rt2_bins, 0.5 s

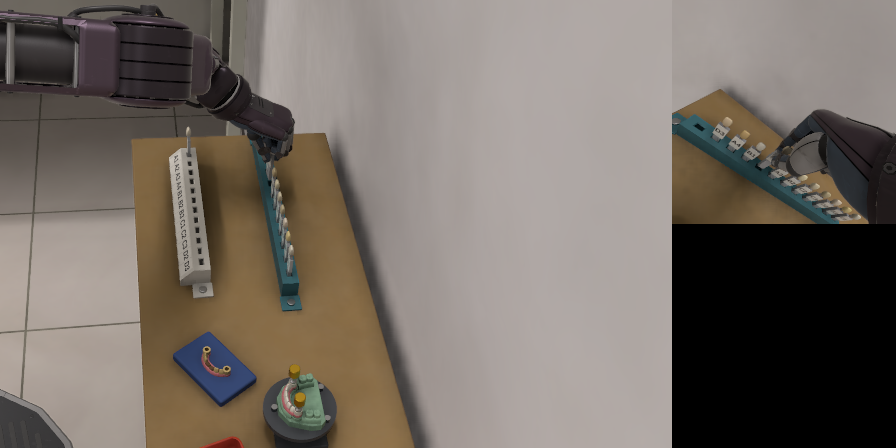R 591 -32 85, 10 -3 -99, 96 -25 11, 0, tips 13 33 105, 15 46 106, 5 37 57, -8 33 52, -18 33 46. Base. Camera 215 -922 908, 35 62 -70, 92 -38 12

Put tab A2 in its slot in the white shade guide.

0 74 170 155 128 128 116 255 128 128 128 128 128 128 128 128 127 128 129 127 128 129 127 128 128 128
